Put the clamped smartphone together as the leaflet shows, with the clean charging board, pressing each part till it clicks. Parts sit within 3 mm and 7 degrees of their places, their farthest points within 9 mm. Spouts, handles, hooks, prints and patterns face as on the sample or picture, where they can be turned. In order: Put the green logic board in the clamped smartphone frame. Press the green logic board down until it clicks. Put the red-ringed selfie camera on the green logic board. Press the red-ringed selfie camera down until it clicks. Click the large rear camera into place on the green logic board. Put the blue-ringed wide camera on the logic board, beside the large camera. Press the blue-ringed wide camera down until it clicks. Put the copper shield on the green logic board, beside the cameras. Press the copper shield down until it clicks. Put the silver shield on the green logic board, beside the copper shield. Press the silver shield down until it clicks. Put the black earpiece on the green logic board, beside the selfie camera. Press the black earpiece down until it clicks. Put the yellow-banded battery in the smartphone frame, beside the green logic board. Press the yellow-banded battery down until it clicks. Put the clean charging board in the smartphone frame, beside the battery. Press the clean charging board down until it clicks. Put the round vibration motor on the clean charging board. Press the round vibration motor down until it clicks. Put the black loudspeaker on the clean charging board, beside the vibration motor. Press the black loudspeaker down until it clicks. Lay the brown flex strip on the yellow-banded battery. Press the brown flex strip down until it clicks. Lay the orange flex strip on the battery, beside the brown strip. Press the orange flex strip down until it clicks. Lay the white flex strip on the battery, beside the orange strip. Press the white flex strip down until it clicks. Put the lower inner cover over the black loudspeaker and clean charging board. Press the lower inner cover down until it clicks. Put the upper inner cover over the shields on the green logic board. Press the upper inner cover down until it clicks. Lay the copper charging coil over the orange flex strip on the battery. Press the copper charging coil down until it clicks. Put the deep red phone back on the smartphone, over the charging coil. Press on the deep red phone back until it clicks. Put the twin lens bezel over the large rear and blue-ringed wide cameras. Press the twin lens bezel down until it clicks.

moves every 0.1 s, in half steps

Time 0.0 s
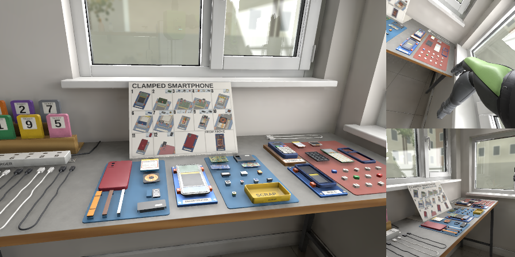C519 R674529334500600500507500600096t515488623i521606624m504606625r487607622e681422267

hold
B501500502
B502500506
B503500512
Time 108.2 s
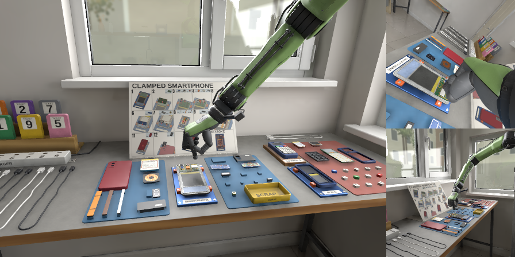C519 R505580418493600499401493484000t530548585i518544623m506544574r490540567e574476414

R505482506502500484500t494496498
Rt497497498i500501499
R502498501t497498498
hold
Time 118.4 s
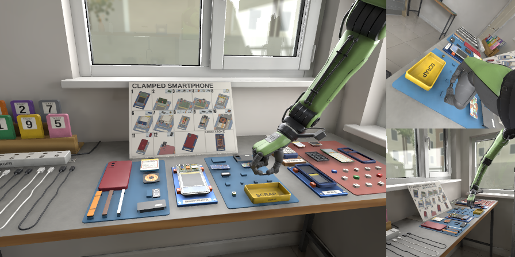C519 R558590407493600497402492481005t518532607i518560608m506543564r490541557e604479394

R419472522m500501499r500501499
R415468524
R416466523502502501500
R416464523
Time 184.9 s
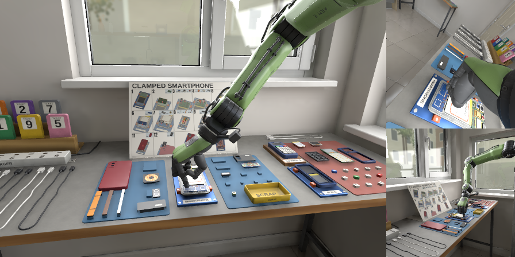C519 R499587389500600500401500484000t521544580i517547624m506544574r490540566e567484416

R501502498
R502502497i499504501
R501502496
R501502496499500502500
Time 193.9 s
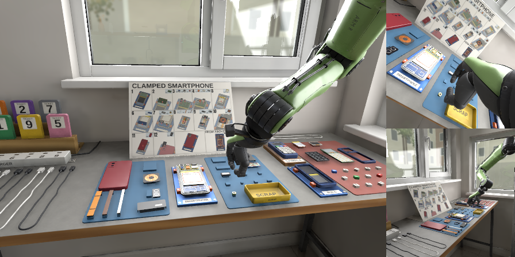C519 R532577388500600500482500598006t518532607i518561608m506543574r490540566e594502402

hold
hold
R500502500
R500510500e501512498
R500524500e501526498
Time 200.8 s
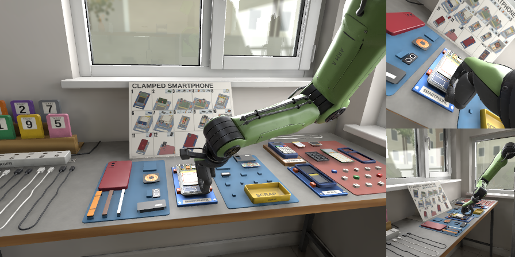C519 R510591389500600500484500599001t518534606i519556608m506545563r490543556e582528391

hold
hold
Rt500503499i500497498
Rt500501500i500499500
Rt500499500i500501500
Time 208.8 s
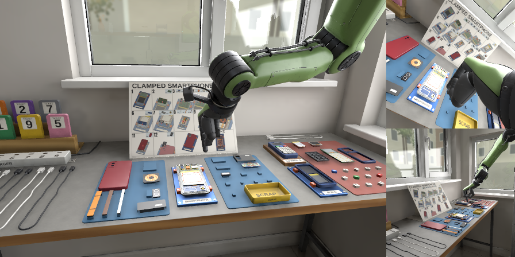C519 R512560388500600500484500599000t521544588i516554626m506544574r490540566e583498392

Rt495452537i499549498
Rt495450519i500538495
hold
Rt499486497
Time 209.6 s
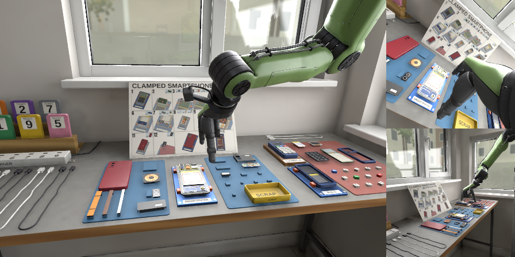C519 R512560388500600500484500599071t515488623i515602625m506544574r490540566e583498392

R494520511498484499500t500517500i500488501
R495530516498474499500t500515498
R496534519498468499500t500510492i500496498
R496536522500466497500t501511484i500494489
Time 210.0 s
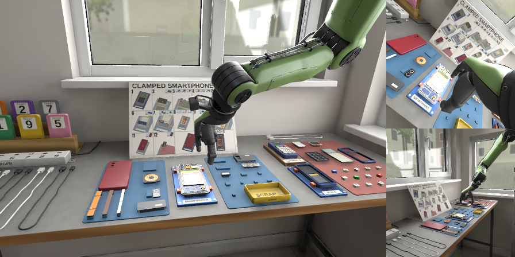C519 R511566391501600499467501594045t515507621i515590626m506544574r490540566e585495394

R497536520500464497500t501509486i500490484
R500534520498464499500t501511490i501490484
R502530521498464499500t499504496i501491491
R505528521498464499500t500504499i501497497
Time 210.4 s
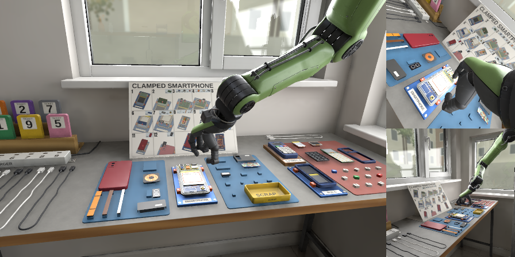C519 R510573396504600499443503582025t516519607i516576608m506544574r490540566e587491397

R507526520498466499500t500503500i500496500
R510524520498466499500t500501500i500498500
R513522520500464500500t500502499i500496499m500500497r500500497
R513520520500464500500t500499500i500499500m499500500r500499500
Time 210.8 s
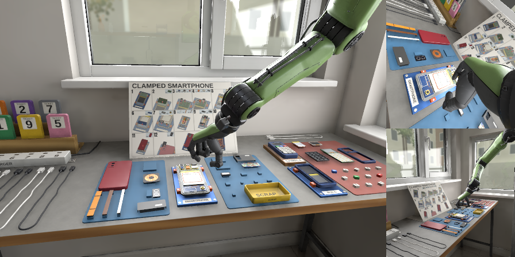C519 R513579400505600499423504564022t516521606i517572607m506544574r490540565e588486400

R515518521500466500500t500501500i500497499m500500499r500500499
R519516519500466500500i500500501m500500502r500500502
R519514519499464502500t500502500i500498500m501500500r500501500
R521512518499464502500t501500500i500501500m500500501r500500501
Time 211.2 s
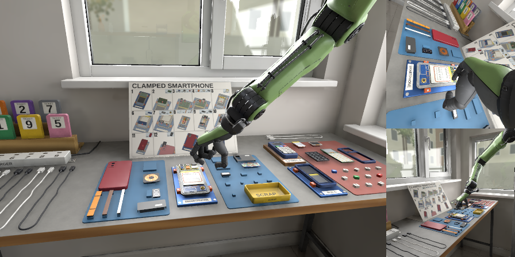C519 R516582404505600500409504541020t516523606i517571608m506544574r490540566e589482403

R524508518499466502500
R525506516499466502500i500501500
R525504516500464503500
R530500517500464503500
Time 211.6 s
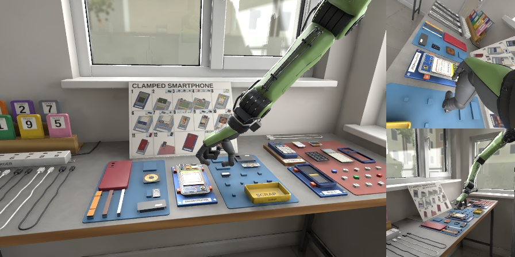C519 R522584408504600501401503516020t517522606i517571607m506544574r490540566e589478405

R530496517499466502500
R528496516498468503500
R526494515498472503500
R522494511499478502500
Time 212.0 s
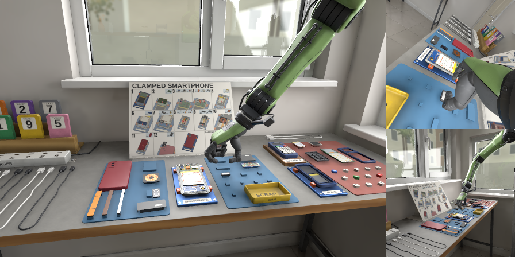C519 R528583412501600500400501492020t517522606i517571607m506544574r490540566e589474407

R515494506499484502500
hold
R503498500500498500500
R500500500
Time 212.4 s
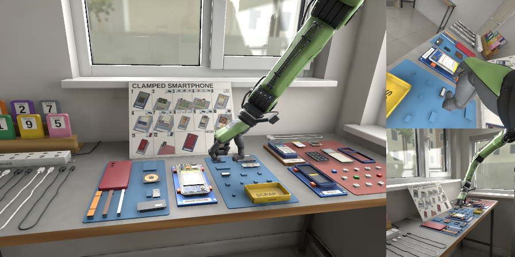C519 R530582413500600500401500484020t517522606i517571607m506544574r490540566e589472408

hold
hold
R500508500e500508500
R500520500e500520500
R500524500e500524500
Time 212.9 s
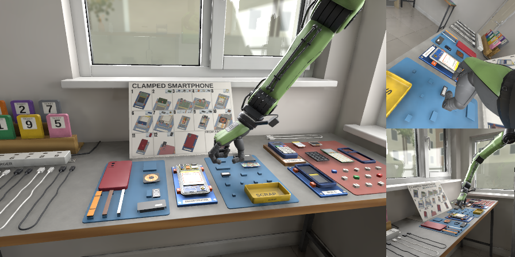C519 R530584413500600500401500484020t517522606i517571607m506544574r490540566e589474408

R498516499e500516500
hold
hold
hold
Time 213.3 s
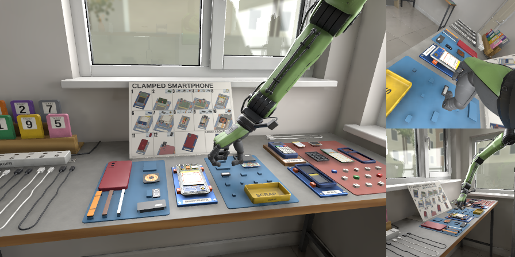C519 R530586413500600500401500485020t517522606i517571607m506544574r490540566e589476408

R500506500e500506500
R500522500e500522500
R500536500e500536500
R500538500e500538500
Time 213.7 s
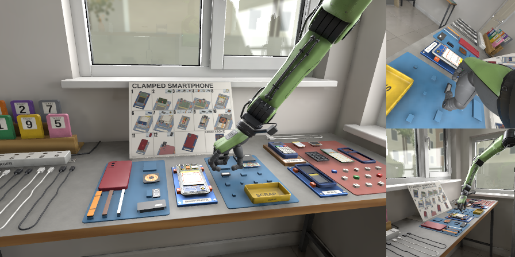C519 R530592413500600500401500485020t517522606i517571607m506544574r490540566e589481408

R500530500e500530500
R500514500e500516500
hold
hold
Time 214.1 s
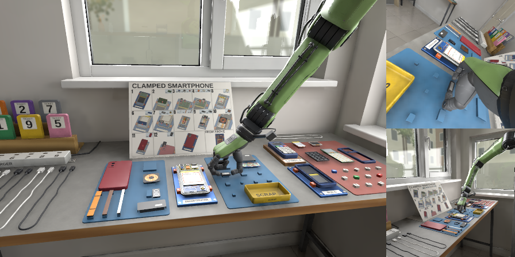C519 R530595413500600500401500484020t517522606i517571607m506544574r490540566e589485408

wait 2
Rt500505500i500495500
hold
Ri500495500
Rt500501500i500496500
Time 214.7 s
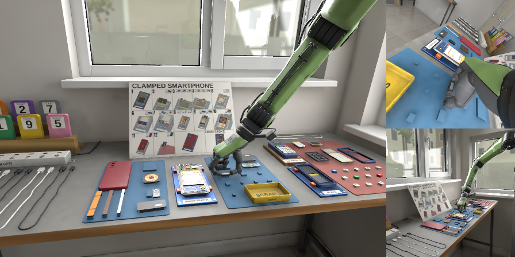C519 R530595413500600500401500485015t517526606i517567608m506544574r490540566e589484408

Rt500499499i501498499m500500499
Rt500502499i501497498m500500497r500500497
hold
Rt500505499i500496499m500500497r500500497
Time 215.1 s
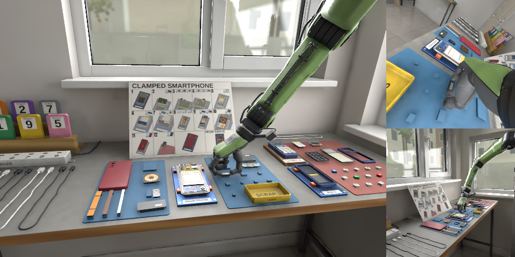C519 R530594413500600500401500485014t517526606i518567607m506544572r490540564e589484408

Ri500495499m500500497r500500497
Rm500500497
Rm500500497r500500497
R500496500498498499500
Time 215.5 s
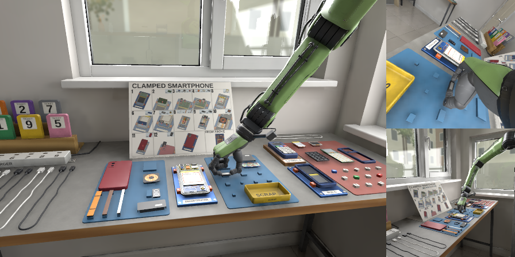C519 R530594413500600500401500484014t517526606i517567608m506544568r490540560e589484408

R499486502498498496500m500500497r500501497
R492482494496498495500
R480484480m500500497r500501498
R463482465501500498500
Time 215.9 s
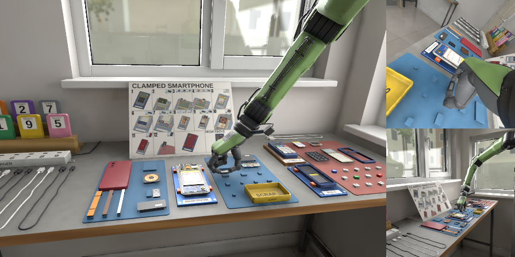C519 R528591411503600498401502483014t517526607i517567608m506544565r490541557e586481410

R450478453502502501500m500501498r500501499
R442474447502502501500
R442468447502502504500
R442464450r500501499
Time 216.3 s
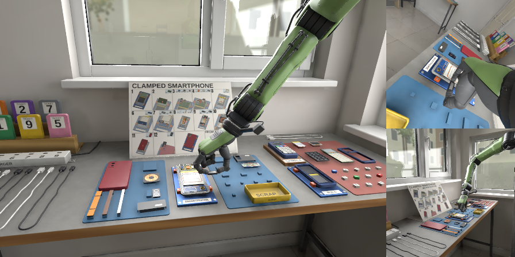C519 R516586400502600500401502485015t517526607i517567608m506545563r490542557e581479412

R447460451500502503500
R450458453
R455456459
R462462467
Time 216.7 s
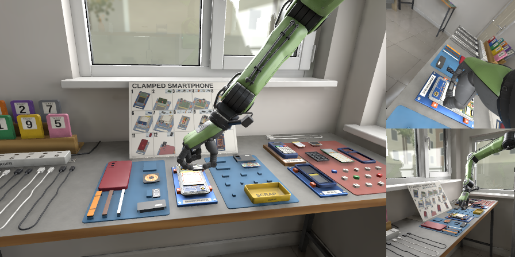C519 R507578392501600500401501485015t517526607i517567608m506545563r490543556e573474415

R473470475
R484482485
R495492494
hold
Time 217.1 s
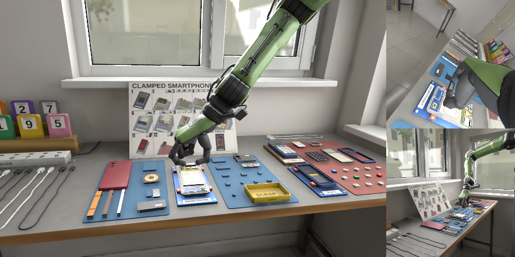C519 R501573387500600500401500485015t517526607i517567608m506545563r490543556e569470416

hold
R500502500
R500510500e506514499
R500524500e504528498
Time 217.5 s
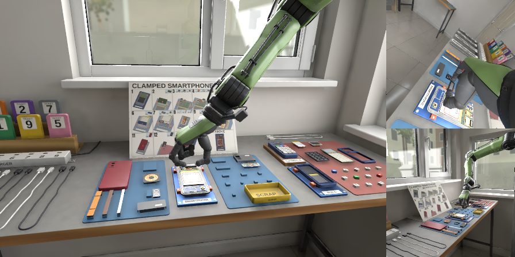C519 R502574387500600500401500485015t517526607i517567608m506545563r490543556e569472416

R498540499e508544499
R498552499e514558495
R498558499500500500500e519564494
R498552499e510554497
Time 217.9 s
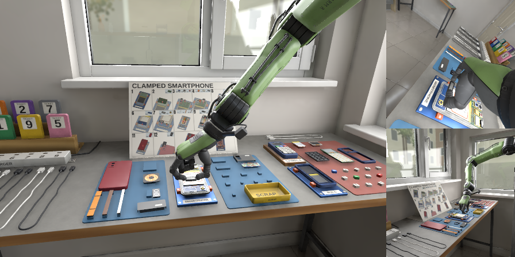C519 R502585387498600500401498486015t517526607i517567608m506545563r490543556e572483415

R497546498e500544500
R497536498e484528505
R497522500e484514505
hold
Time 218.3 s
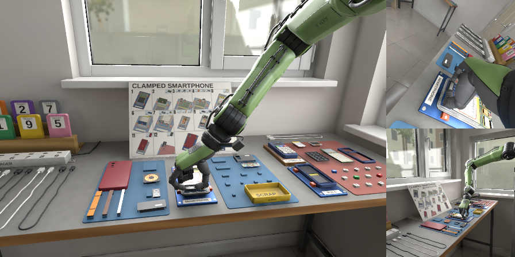C519 R501591387500600500401500485015t517526607i517566608m506545563r490543556e569490416

R502500501
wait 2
Rt500503499i500496499
Rt500501500i500499500
Rt500499500i500501500
Rt500497500i500503500
Rt500496500i500504500
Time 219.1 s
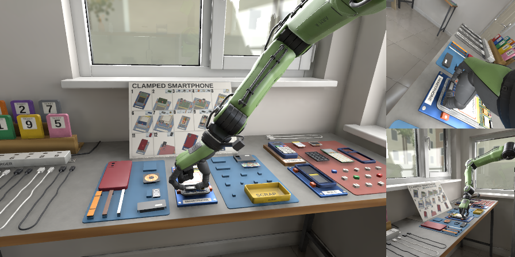C519 R501591387500600500401500485016t517525607i517568608m506545563r490543556e569490416

hold
hold
Rt499498501
Rt499498501
Rt499497501
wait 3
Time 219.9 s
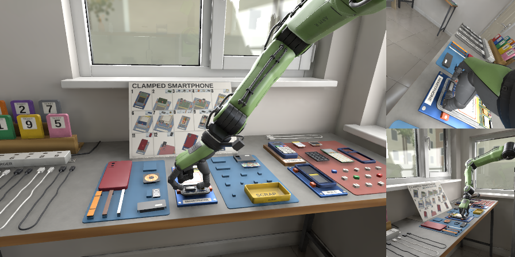C519 R501591387500600500401500485021t517522607i517571608m506545563r490543556e569489416

R500496500e503496500
R500480500e503482500
R500464500t500500499m500500502r500499502e503466500
R501454498t500502499m500499506r500499505e500456500
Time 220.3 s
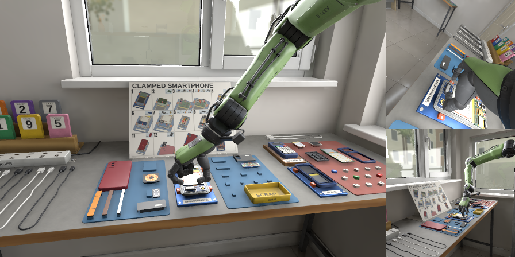C519 R501587387500600500401500485022t516520607i517571608m506545563r490543556e569485416

R501456498m500500506r500497506e503458500
R501468498m500500506r500498506e503468500
R500486500m500500505r500499505e500486500
Rm500499504e500496500
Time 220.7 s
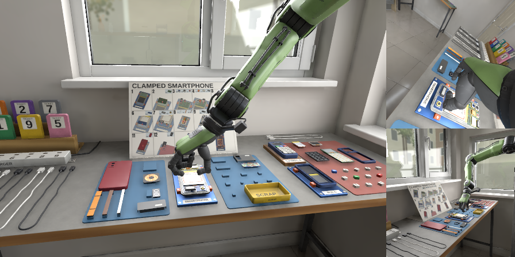C519 R502580387500600500401500486020t516522606i517571608m506544572r490540564e570479416

Rr500500502
Rm500500502
Rm500500501r500500501
R500498500t501500500i499501500
Rt513507503i499508503m500500506r500500502
Rt536524501i500531509m498511531r500499515
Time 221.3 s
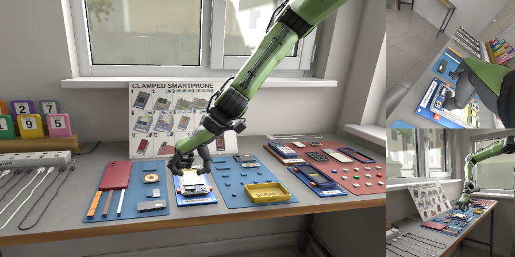C519 R501580387500600500401500485020t517523606i517571608m506543575r490540566e569478416

Rt547543490i502557499m497554550r497525547
Rt536556475i506555488m498597527r493577546
Rt507557467i508537481m500595493r493597516
Rt489540475i508514490m502555476r496577482
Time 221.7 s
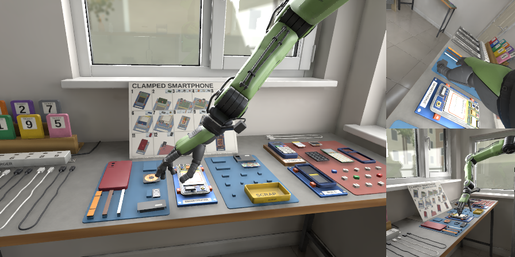C519 R501580387500600500401500485037t571573593i520632606m503619624r485590622e569478416

Rt488521486m501511492r500526486
Rt493504499i499495506m500492506r500505495
Rt498487509i492466524m499457520r500481511
Rt490471514i490433528m500414502r503432512
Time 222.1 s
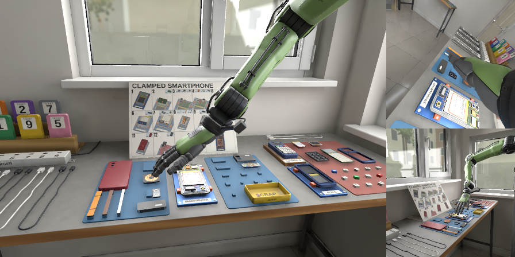C519 R501580387500600500401500485018t557599579i522631610m504633618r483634607e569478416

Rt479460509i495420516m502411464r507407478
Rt468456496i499446503m503444454r507429454
Rm502483470r504473454
Ri500495499m500497491
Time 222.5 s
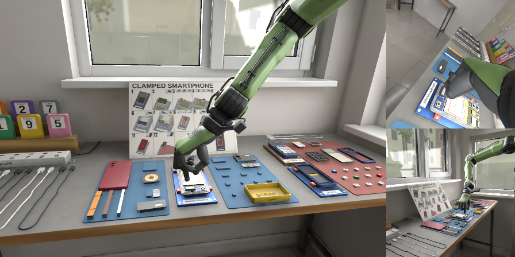C519 R501580387500600500401500485000t528550583i516554626m506544581r490540574e569479416

Rt495495499i501496499m500499494r500500492
Rt497498499i500496499m500500495
R504504505i500496499r500500499
R507508508
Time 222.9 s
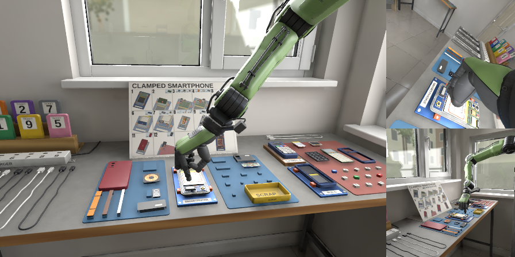C519 R502581387500600500401500485000t521545581i517549625m506543575r490540566e570479416

R505506506
R503502502
hold
hold
R500500500
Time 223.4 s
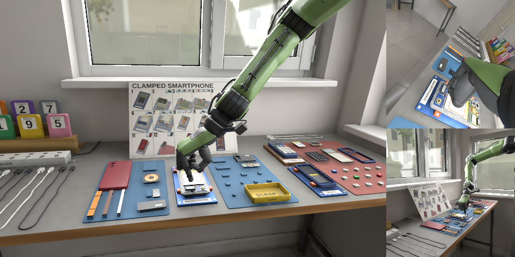C519 R502582388500600500401500485000t521544581i517548625m506543575r490540566e571479415

R500508500e500510500
R500522500e500524500
R500532500e500532500
R498528499e499528502
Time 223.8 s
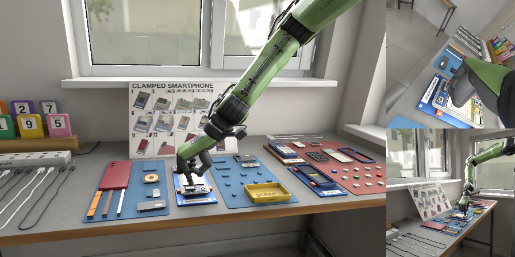C519 R503586388500600500401500486000t521544581i517548625m506543575r490540566e571484415

hold
hold
Ri499505502
hold
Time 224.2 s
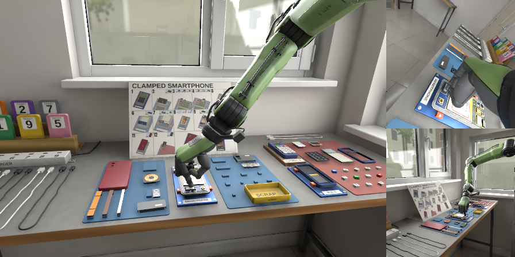C519 R501586388500600500401500485000t521544580i518544623m506543575r490540566e570485416

Ri499506502
Ri499506502
R506498499i499506502e508496499
R506484499i499507502e508482499
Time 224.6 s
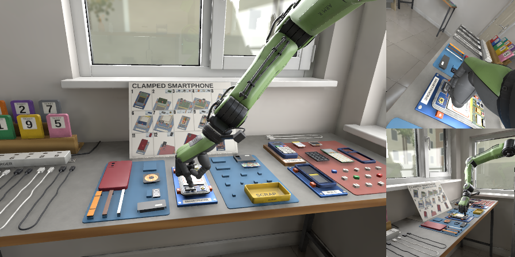C519 R502586388500600500401500485000t521544580i517546624m506543575r490540566e570484416

R504472501i499506502e506472499
R503472500i500501500e503472500
Ri500499500
R500496500
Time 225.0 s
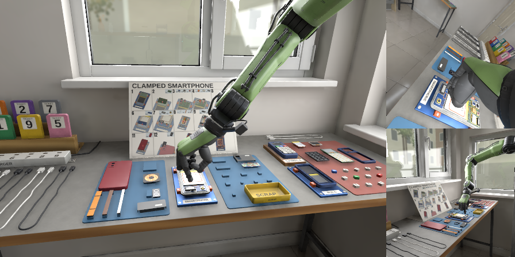C519 R503581388500600500401500485000t521544580i517549625m506543575r490540566e571480415

hold
hold
hold
hold
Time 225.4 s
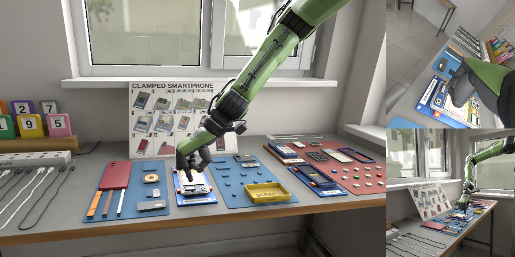C519 R502582388500600500401500485000t521544580i517548625m506543575r490540566e570479415

Rt500500510i499510503
R500500500t498490531i498529504
Rt496464542i498546501
Rt495447530i499545496
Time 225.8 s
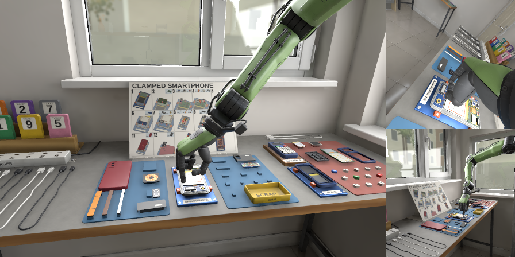C519 R502582388500600500401500485012t519533612i515577629m506543575r490540566e570480415

hold
Rt498477499
Rt499491498
hold
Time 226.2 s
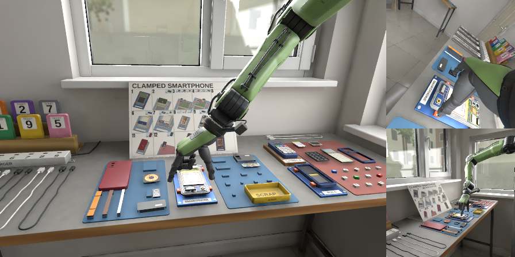C519 R502582388500600500401500485068t515491624i515605624m506543575r490540566e570480415

hold
R483486500500502500500t500510502i500489502
R464470498t500516501i500482498
R444456498502500501500t500515499i500484496
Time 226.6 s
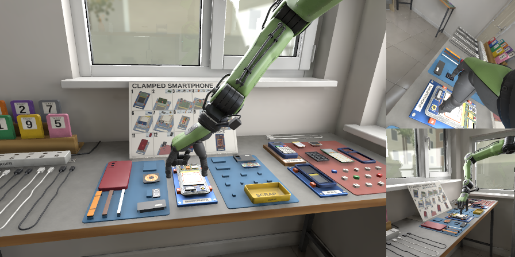C519 R497577388500600500401500486051t515500625i515590624m506543575r490540566e566476416

R431448499t500510494i500487486
R426444500500502503500t500510488i501489485
R426444500t501510485i501490489
R424444498t501511488i501490496
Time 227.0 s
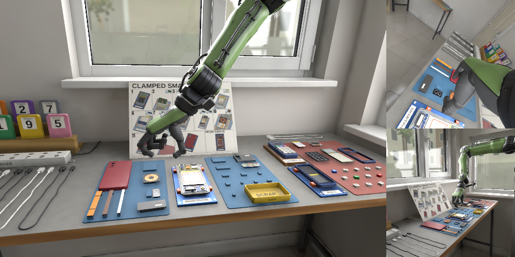C519 R481566388499600500401499487030t516514611i516575608m506543575r490540566e549463416

R424446498t501512493i501490499
R424446498499500502500i501489500
R424446498t502510499i501495500
R426446500500502503500t501507500i500496500
